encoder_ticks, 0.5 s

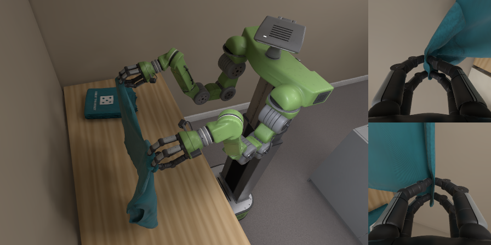R joints -3 2 83 70 28 -100 32, 662 -177 1391, 95 0 -32, 32 0 95, 0, tips 19 -2 147, 18 14 148, -18 12 148, -18 -3 145. L joints 18 19 89 48 50 -103 25, 664 309 1470, 95 -1 -32, -32 0 -95, 0, tips 18 2 146, 18 -14 148, -18 -7 148, -18 8 146. Torso joints 775. Base. Camera 786 706 2100, -31 -60 -74, -92 37 8
2010,2068,2989,2843,2362,916,2415,0,19,-2,147,18,14,148,-18,12,148,-18,-3,145,2256,2262,3062,2593,2620,873,2328,0,18,2,146,18,-14,148,-18,-7,148,-18,8,146,775,0,0,2048

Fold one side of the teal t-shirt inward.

2010,2148,2980,2799,2347,946,2398,0,19,25,130,18,-26,123,-18,-26,123,-18,30,122,2251,2355,3027,2553,2598,917,2318,0,18,-24,129,18,25,123,-18,33,120,-18,-28,122,775,0,0,2048
